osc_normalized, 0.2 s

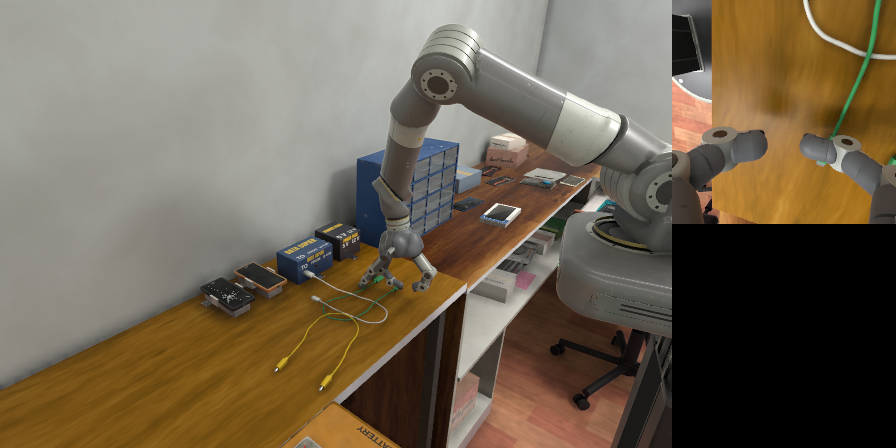R 495 -95 27, -21 2 -98, 97 -11 -21, 26, tips 0 -26 158, 30 125 157, 0 23 160, -30 125 157. Base. Camera 199 854 661, 43 -80 -41, -88 -47 -1

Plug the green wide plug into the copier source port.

[0.040, -0.015, 0.090, 0.011, -0.060, -0.028, 0.66, 0.000, 0.000, 0.000, 0.000, 0.000, 0.000, 0.000, 0.000, 0.000, 0.000, 0.000, 0.000, 0.000, 0.000, 0.000]
